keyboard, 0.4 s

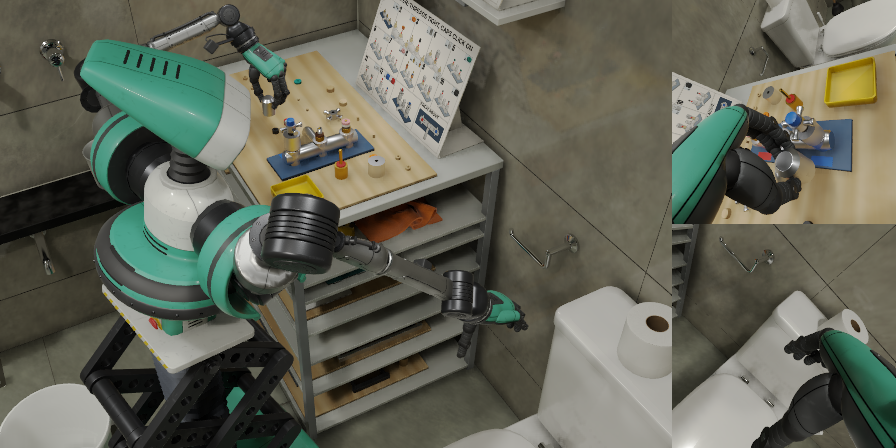R 233 1112 929, 0 100 0, 78 0 63, 96, tips 15 -12 123, 21 106 124, 4 106 125, -13 107 122, -28 104 102. L -199 1039 1623, 0 100 0, -87 0 49, 24, tips 14 -25 124, 24 -67 125, 6 -63 125, -10 -43 56, -22 -41 51. Base. Camera 2045, -2 67 75, 100 4 0

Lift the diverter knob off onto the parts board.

L> a18 f22 w2 e16 x15
